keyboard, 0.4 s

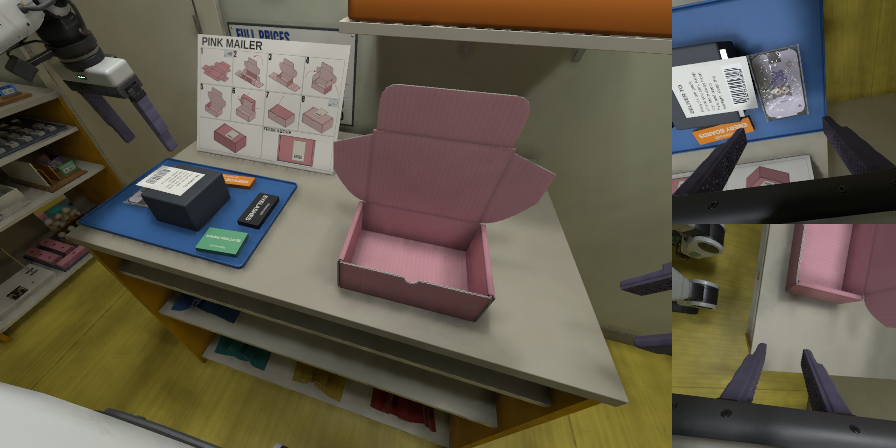R 329 268 134, -10 95 29, 27 -25 93, 50. L -417 294 558, 6 98 20, -95 0 31, 108. Base. Head 16 45. Camera 1218, 0 71 71, 100 0 0

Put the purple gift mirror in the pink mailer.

L> a4 f43 w8 k3 q2
